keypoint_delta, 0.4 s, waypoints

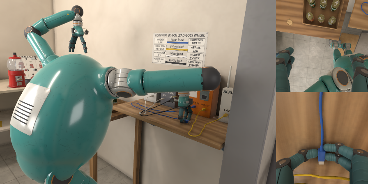R 274 389 1021, 13 99 -6, 60 -3 80, 10, tips 0 -16 129, 12 11 130, -12 12 131. L -384 42 1314, 0 100 0, 79 0 -61, 126, tips 0 75 145, 12 -74 147, -12 -74 147. Base. Camera 1209, 1 22 97, 100 -4 0

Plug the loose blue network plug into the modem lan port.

R500502500506499508494499491t500518488i500487493m500484490 L500500500 B500500500
